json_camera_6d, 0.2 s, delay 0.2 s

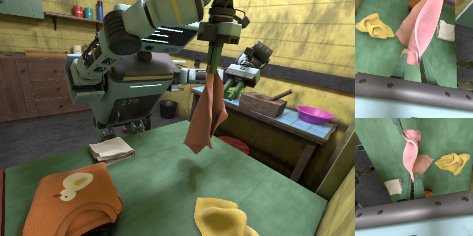R 102 -146 513, -10 90 43, 64 39 -66, 3. L 175 -81 610, -62 77 -16, -64 -38 67, 28. Base. Camera 1203, 12 -91 -41
{"right": {"position": [0.102, -0.146, 0.513], "rotation": [0.762, -0.206, 0.615, 0.640, 0.388, -0.663], "gripper": 0.003}, "left": {"position": [0.175, -0.081, 0.610], "rotation": [-0.450, -0.516, -0.729, -0.639, -0.384, 0.666], "gripper": 0.028}, "base": [0.000, 0.000, 0.000]}

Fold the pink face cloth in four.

{"right": {"position": [0.102, -0.147, 0.512], "rotation": [0.761, -0.206, 0.615, 0.640, 0.388, -0.663], "gripper": 0.005}, "left": {"position": [0.208, -0.085, 0.647], "rotation": [-0.380, -0.594, -0.709, -0.639, -0.386, 0.665], "gripper": 0.037}, "base": [0.000, 0.000, 0.000]}
